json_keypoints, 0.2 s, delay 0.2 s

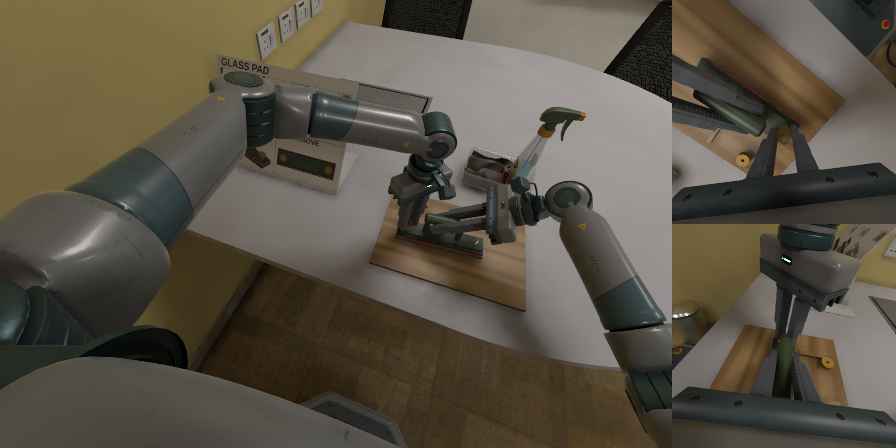R 631 -35 68, -5 81 -59, 100 7 0, 24. L 625 31 49, 0 0 -100, -74 68 0, 25. Base. Head 22 53. Camera 126 27 660, 56 22 -80, 37 -93 0
{"right": {"points": [637.0, -131.6, 138.3, 608.6, -36.1, 67.9, 652.6, -33.1, 68.1]}, "left": {"points": [625.7, 31.6, 169.0, 608.6, 46.6, 49.0, 641.9, 16.1, 49.0]}, "base": [0.0, 0.0, 0.000], "head": [0.379, 0.920]}

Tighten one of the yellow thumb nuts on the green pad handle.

{"right": {"points": [637.8, -131.3, 138.2, 621.3, -34.9, 67.9, 641.3, -33.5, 68.0]}, "left": {"points": [625.0, 30.8, 169.0, 626.9, 40.7, 49.0, 621.7, 21.3, 49.0]}, "base": [0.1, -0.2, 0.000]}
